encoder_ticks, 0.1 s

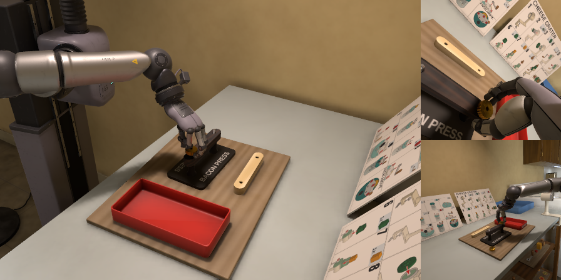R joints 151 64 38 121 -103 -75 79, 472 -254 93, -2 0 -100, 88 -47 -1, 35, tips 13 16 105, 20 63 106, 5 63 105, -8 34 55. Torso joints 667. Base. Camera 682 -906 559, -21 81 -54, 97 26 3
3769,2776,2482,3425,876,1191,2948,35,13,16,105,20,63,106,5,63,105,-8,34,55,667,0,0,2048

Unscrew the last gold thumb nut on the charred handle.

3694,2596,2507,3332,973,1021,3355,35,13,16,105,20,63,106,5,63,105,-8,34,55,667,0,0,2048
